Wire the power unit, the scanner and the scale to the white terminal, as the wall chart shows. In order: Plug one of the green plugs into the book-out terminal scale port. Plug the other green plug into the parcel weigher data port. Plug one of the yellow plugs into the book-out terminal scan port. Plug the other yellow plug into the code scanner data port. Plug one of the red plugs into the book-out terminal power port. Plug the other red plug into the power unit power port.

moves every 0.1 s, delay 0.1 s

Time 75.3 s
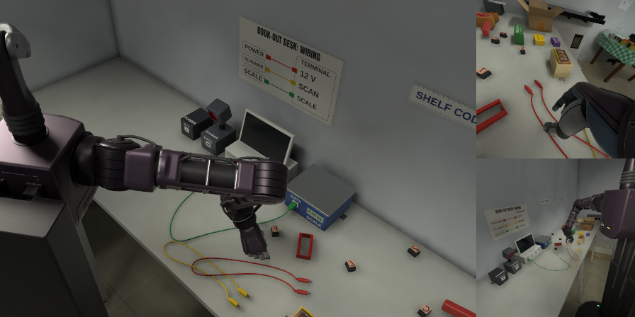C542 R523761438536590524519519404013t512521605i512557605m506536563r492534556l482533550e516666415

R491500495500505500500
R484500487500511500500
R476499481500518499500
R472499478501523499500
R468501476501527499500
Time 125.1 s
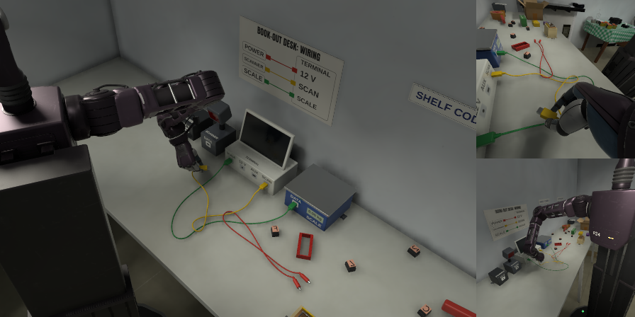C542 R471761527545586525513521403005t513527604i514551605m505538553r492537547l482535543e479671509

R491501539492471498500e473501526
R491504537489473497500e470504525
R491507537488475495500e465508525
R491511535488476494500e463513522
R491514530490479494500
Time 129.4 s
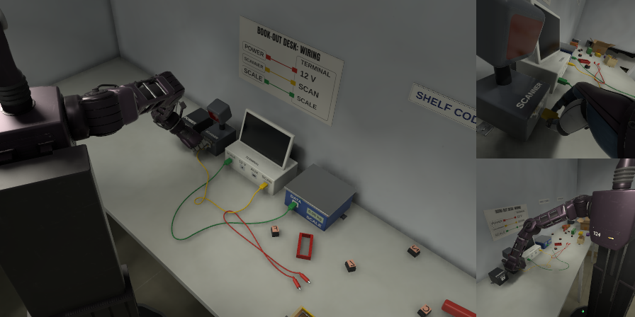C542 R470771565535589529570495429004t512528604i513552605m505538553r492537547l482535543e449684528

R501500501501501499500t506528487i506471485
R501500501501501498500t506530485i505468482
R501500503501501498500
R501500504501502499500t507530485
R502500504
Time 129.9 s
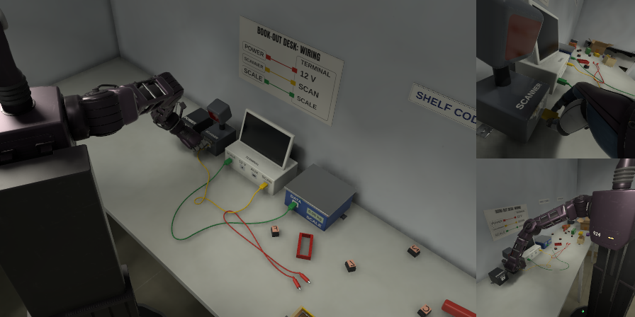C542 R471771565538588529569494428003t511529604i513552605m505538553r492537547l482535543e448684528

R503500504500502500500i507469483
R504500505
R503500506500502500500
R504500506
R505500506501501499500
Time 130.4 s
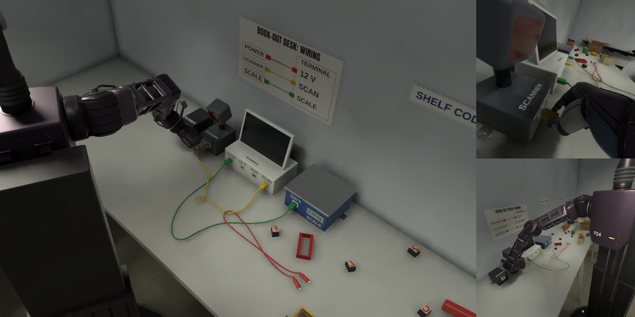C542 R471771566538588527566494425003t511529604i513552605m505538553r492537547l482535543e446686528

R505501505501501499500
R504501505
Rt510530485
hold
hold
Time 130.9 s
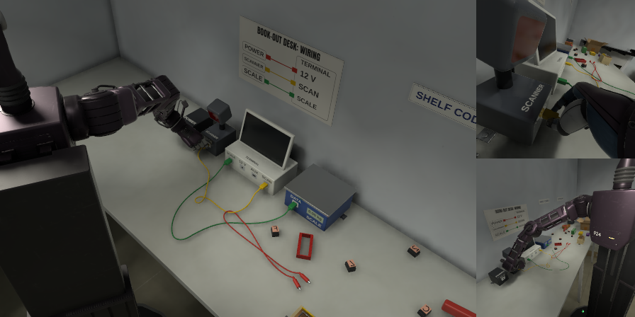C542 R472771566539588527565494424003t511529604i513552605m505538553r492537547l482535543e445687528

R501500501t507523490i505476489
R499500499t502508498i501491498
R498500497501498501500t500499500i500501500
R496500494502497502500t500497500i500503500
R495499492502497502500t500495500i500505500
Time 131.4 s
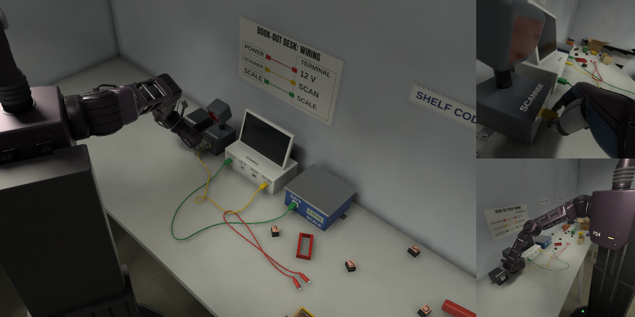C542 R471772566538588529567495426006t511527604i513554606m505538553r492537547l482535543e446686528

R494499491502497502500
R494498491502497502500t500496500i500501500m500500501r500500501l500500501
R494499491501497502500m500499505r500498503
Rt501498500i500499500m500498506r500497504l500498504
Rm500499506r500499503l500499503
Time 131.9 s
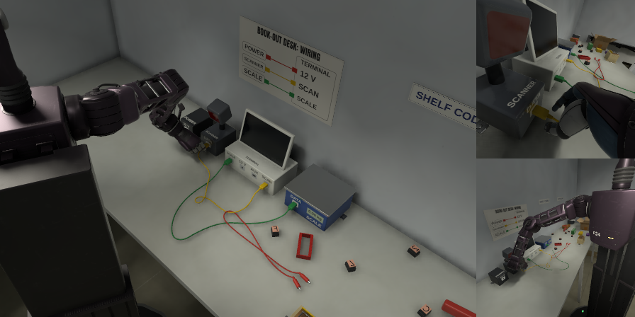C542 R468771562533588533571500429012t511522604i513557605m505536557r492535550l482534544e452681527

Rm500500504r500500502l501498503
Rm500501503r500500502l501499502
Rm500500502l501499502
Rm500500502r500500502
Rt500504500i500494500r500500503l500500502
R499500500
R500501500t500504500i500494499
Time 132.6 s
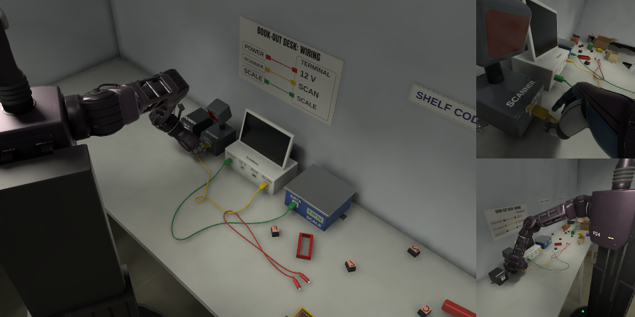C542 R468771562533588533571500429011t512522604i513556606m506536562r492534554l482532549e452681527

Rt501504500i501494499
hold
Rt500503500i500497500
R499499500t500503500
R500498501500501500500t500501500i500501500
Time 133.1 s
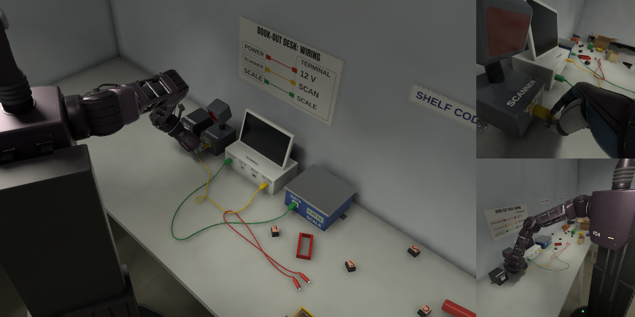C542 R469772562533588533571500429002t513528604i514548605m506536562r492534555l482532550e452682527

R501498502500502500500t501509497i502491497m500500499r500500499l500501499
R502499503501503500500t502518493i504481492m500500497r500500497l500500498
R502499503501503500500t503524489i505475487l501500498
R503499504500503500500t504525488i506474485m500500497l501500498
R504500505500503500500m500500497r500500498l501501498
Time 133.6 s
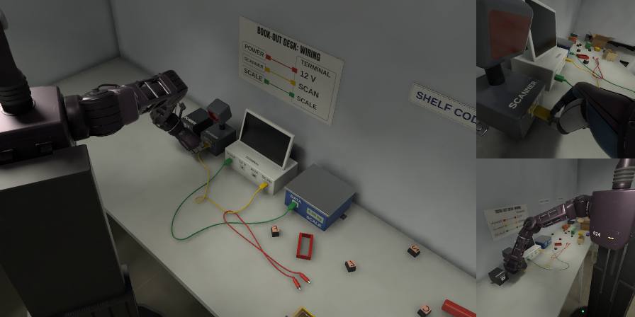C542 R469772563534588532568500427000t512533603i513547605m506536560r492534553l482533548e451682527

R504499506500503499500t503521490i505476487r500500498
R504499507501503499500t503518492i504478489m500500497r499500498l500500498
R504499507t504514494i504480491r499500498l500500498
Rt503511496i503483493m500500497r500500498
Rt503509497i503485494r500501498l500500498
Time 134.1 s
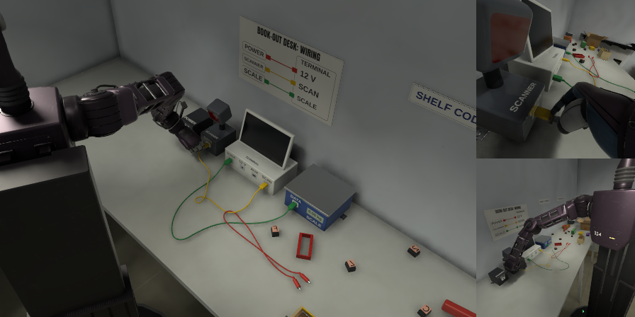C542 R469771563536589530564500423000t511534603i513548605m506536556r492534550l482533545e449684527

R504501506t503507498i502486495m500500498r500501498l500501499
Rt502505499i501487496m500501498l500501499
R504502505i501489496r500501499
R502501502501497499500t503504499i502489497m500501499r500501499l500501499
R501501499501494500500t503502499i502491497m500500501l500501500
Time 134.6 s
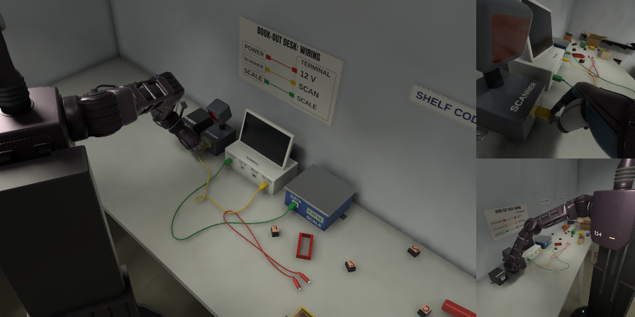C542 R469771563536588530564500423000t511534603i513548606m506537553r492535548l482534544e449684528

R499501497500493500500t502501500i501492498m500500502r500500501l500500501
R498500495500494500500t501501500i501494498m500500503r500499502l500499502
Rt501501500m500500503r500499503l501499502
Rt500501500i500497499m500499503r500499503l501499503
Rm500499503r500499503
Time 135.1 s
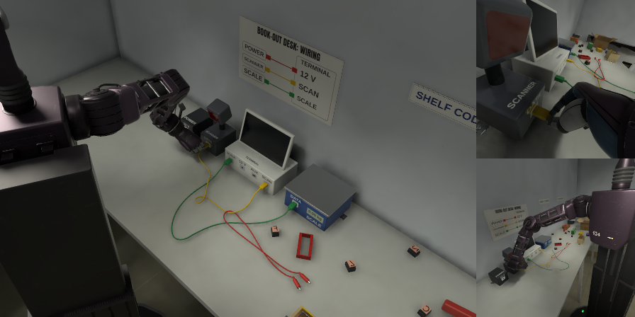C542 R469771562533588533570500429000t513531604i514546605m506537555r492535549l482534545e452681527

Rm500500503
Rr500500502l500500502
Rt500501500m500500502
Ri500498500
Rt500498500i500501500r500500501
R499499499t499494500i499507500m500500502r500500501l500500501
Rt499491500i499510500r500500502
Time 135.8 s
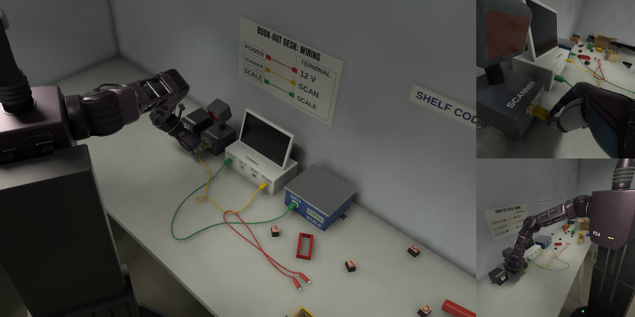C542 R469771562533588533570500429000t513531605i513547606m506536560r492534553l482533548e452681527

Ri499510500
Rt500495500l500500501
hold
R500499499
hold
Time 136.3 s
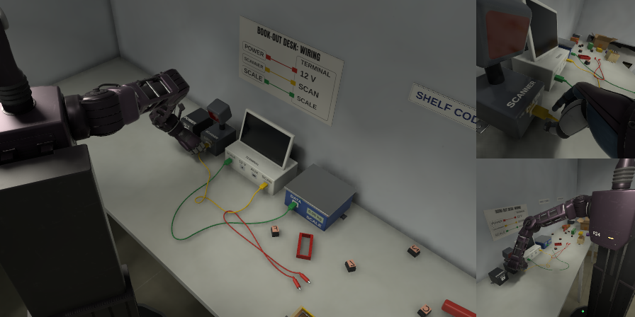C542 R469771562533588533570500429013t512521605i512558606m506537562r492534555l482533550e452681527

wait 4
R499498499
R499496499
R498492497
R497488495
R498486492502505501500
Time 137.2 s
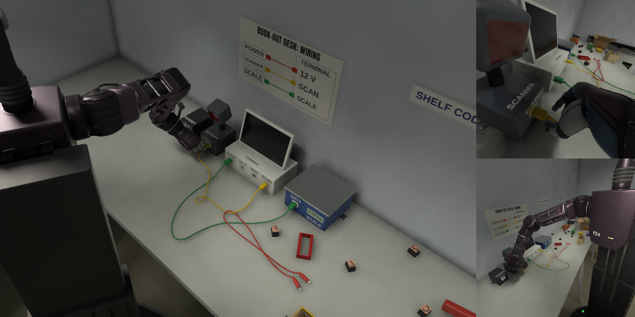C542 R468769562533588533571500429013t512521605i512558606m506537562r492534555l482533550e453680527

R500486489505511503500
R503487484508516504500
R504488479509520505500e521486492
R504490476510524504500
R504492475510526504500
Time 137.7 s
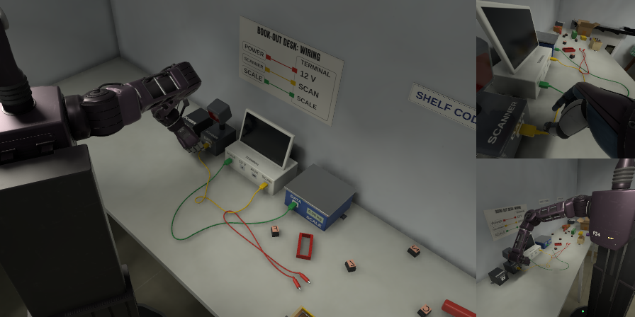C542 R469763554536586535551513415013t512521605i512558606m506537562r492534555l482533550e461673524

R504495474508527503500
R505497474507527502500
R505498474504527501500
R505498475502528501500
R504499475499528501500
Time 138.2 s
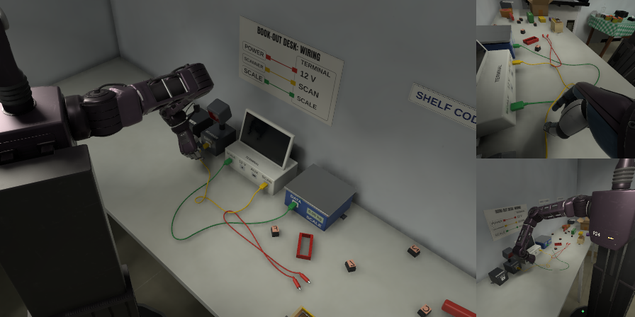C542 R472761541548584525506526404013t512521605i512558606m506537562r492534555l482533550e471670518

R505500474497528502500
R506499474495528504500
R507499475494526505500
R506499477494523506500
R505499479495519506500
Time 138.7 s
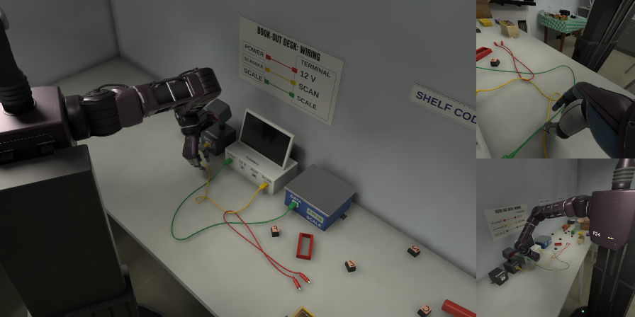C542 R475761528549587495459518411013t512521605i512558606m506537562r492534555l482533550e477670512

R504499483496514505500
R502500488498509503500
R501500493499505501500
hold
R499499499
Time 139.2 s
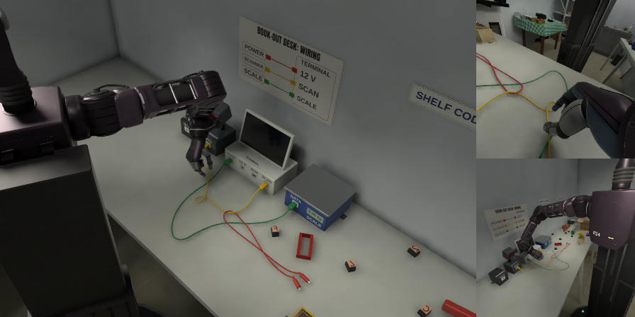C542 R477761521541590483442511420013t512521605i512558606m506537562r492534555l482533550e480670508

R499499500500500500500
hold
Rt500496501i500504501
Rt500487501i500515501
Rt500476500i500525499
Rt500473498i500526497
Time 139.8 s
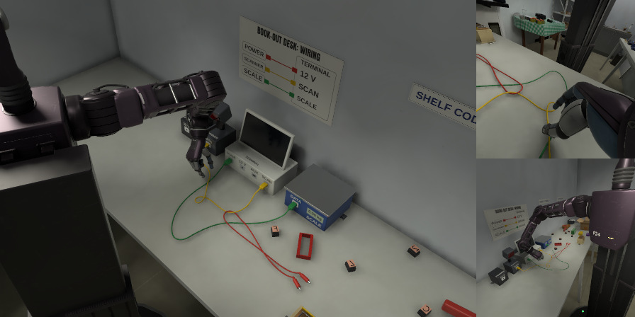C542 R477761521541590482441511420025t512514606i512567607m506537562r492534555l482533550e480670508

Rt500480497
hold
hold
hold
hold
B499499497
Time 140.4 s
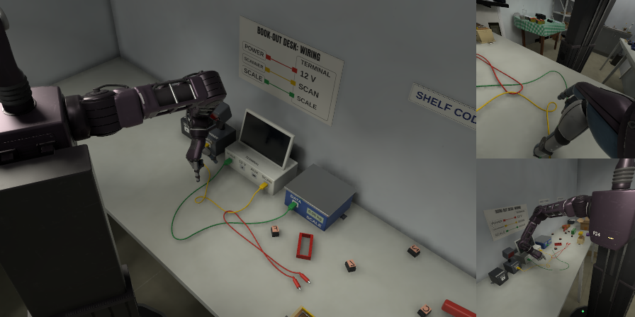C542 R477761521541590482442511420060t512490603i512589604m506537562r492534555l482533550e480670508

B494495488
B487490474
B479484458
B473480445
B468476435
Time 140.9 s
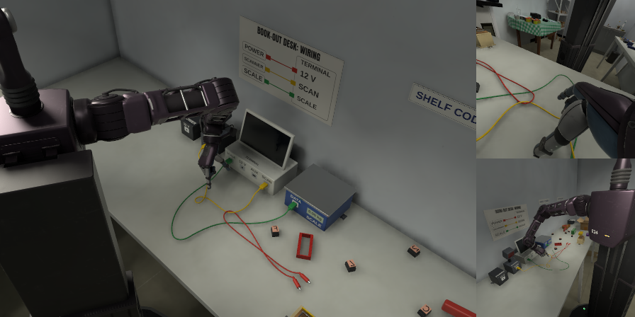C542 R491761509539589479435511425060t512490603i512589604m506537562r492534555l482533550e490670499

B464474428
B462473424
B462473425
B464474427
B467476433
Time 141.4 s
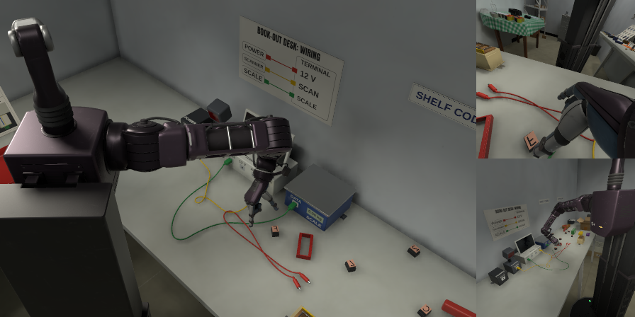C542 R526761466532590469418511444060t512490603i512589604m506537562r492534555l482533550e522670457

B472479442
B478483455
B485488468
B492494484
hold
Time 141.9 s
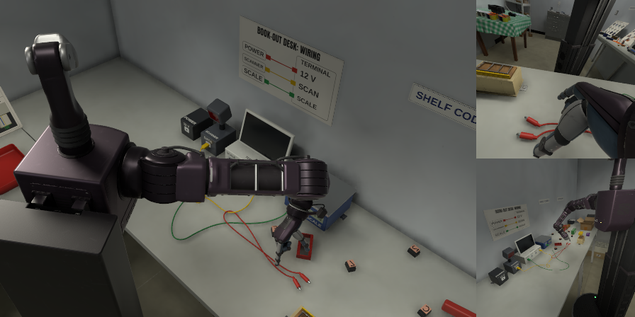C542 R542761432527590465409511459060t512490603i512589604m506537562r492534555l482533550e539670420

hold
hold
hold
hold
hold
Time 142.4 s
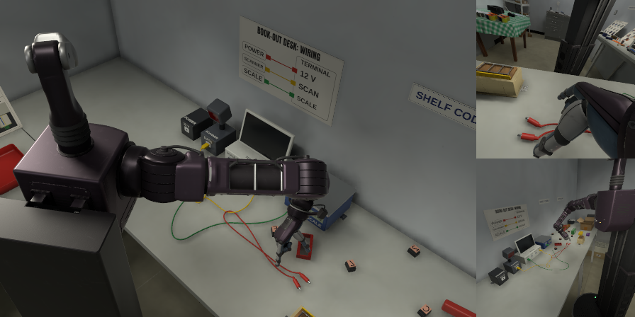C542 R542761433527590464409511459060t512490603i512589604m506537562r492534555l482533550e538670420

hold
hold
hold
hold
R499508499499500503500t500506501i500492500
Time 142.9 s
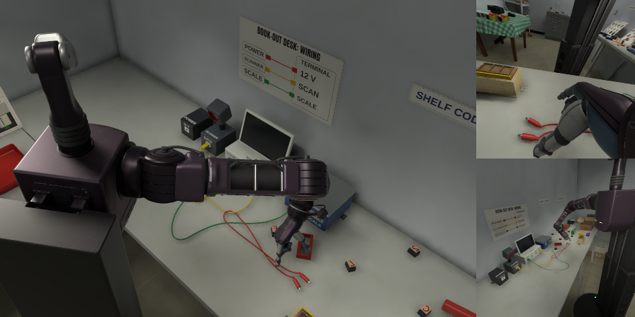C542 R542761433527590464409511459060t512490603i512589604m506537562r492534555l482533550e538670420

R499515499497500506500t501512497i500484491
R499517499497500506500t500516490i500485489
R499514500497500505500t500514487i501489488
R499510500498500503500t500511490i501490494
R499506499499500502500t501511495i501489498
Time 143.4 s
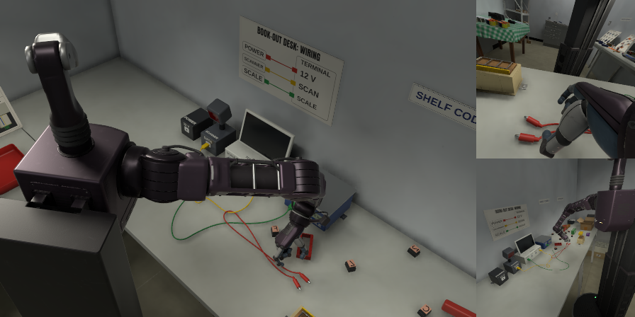C542 R542768433519590460409501459033t513508594i513569593m506537562r492534555l482533550e536676426

R498503499t501511498i501489499
Rt502511499i501495500
Rt501506500i501497500
Rt500502499i501494498r500500499l500500499
Rt499496500i500497500r500499500l500499500
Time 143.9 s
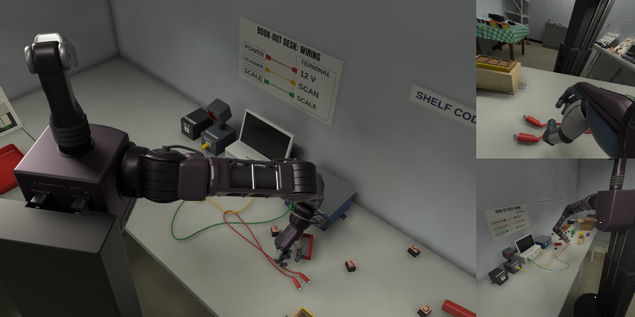C542 R541769432518590460409500459012t514522591i515557591m506537562r492534555l482533550e535678427

Rt500501500i500499500
Rt500503499i500497499
Rt501513495i502488494m500500498r500500498l501501498
R500500499t500502499i500498499m499500500r500501500l501500500
R502504494500501500500t500498501i499505502r500500501
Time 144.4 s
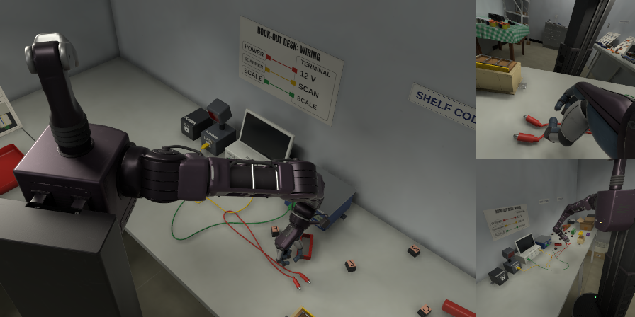C542 R541769432518590460409500459003t514527588i516548588m506537561r492534554l482533549e535678427

R505510489500502500500t500495503m500500502l500500501
R507518484500503500500m500500501
R508523482500503500500
R505523487
R503519493
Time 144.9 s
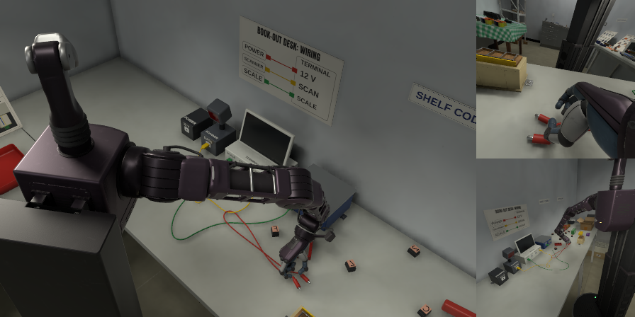C542 R545778425516590459407500463010t514523591i514556591m505536562r492533556l482533550e532687428

R500514498
R499509499
R499506500
R500506499
Rt497498501
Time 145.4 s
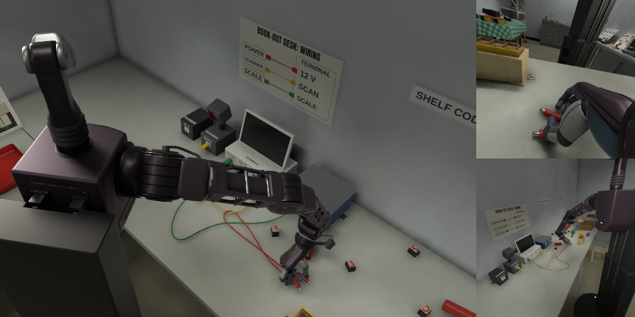C542 R545782425517590460407501463009t517524590i514556591m505536562r492533556l482533550e529691429

R500505499500500501500t496498501
Rt495498501
Rt494498502
Rt494497502
Rt493497502
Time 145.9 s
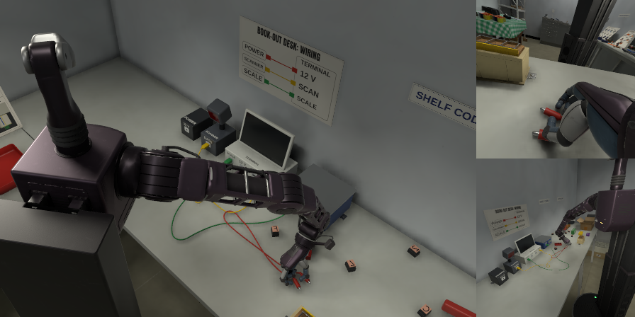C542 R545782425518590460407502463010t517524589i514556591m505536562r492533556l482533550e529691429

Rt493497502
R499504499t497503501i501495500
R499503499t498504501
R499501499
R498500499t498504500i500495500
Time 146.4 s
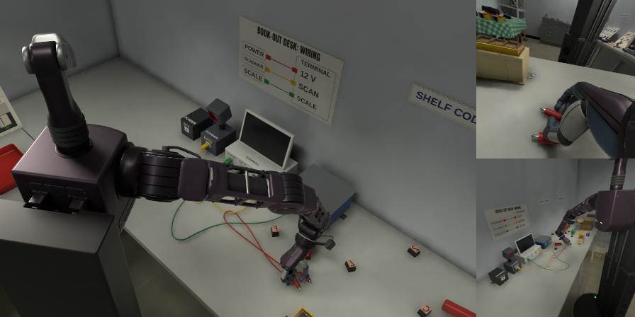C542 R546782425518590461407502463007t516525591i515552592m505536562r492533556l482533550e530690429

R498500499i500495500
Rt498498500i500495500
Ri501495500
Rt498500499i500499499
Rt499505498i501497497m500500499r500500498l500500499
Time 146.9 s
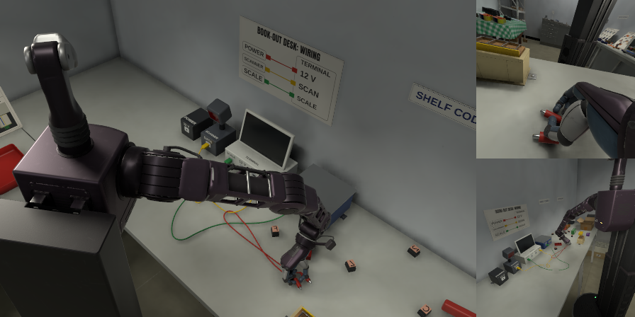C542 R545782425517590460407501463003t516525590i516546592m505536562r492533556l482533550e530690429

Rt500509497i501494496m500500497l500500498
Rt500510496i502492496r500500497
Rm500500497l501500498
Ri501492496m500500497r500500498l501500498
Rr500500498
